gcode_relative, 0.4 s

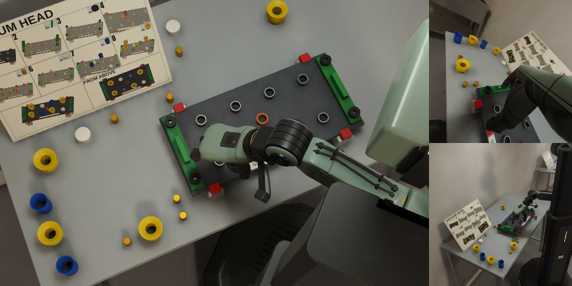R 66 305 980, 0 0 -100, -6 100 0, 63, tips 20 1 149, 20 112 151, 7 53 89, -13 49 79. Base. Camera -296 164 2245, 30 13 -94, 41 -91 1

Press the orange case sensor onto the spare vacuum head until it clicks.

G91 G1 X24.7 Y-34.9 Z3.1 A-0.4 B0.2 C-16.4 S40.8
M100 (thumb) 0.0 13.5 0.2
M100 (index) 0.1 -11.7 -0.3
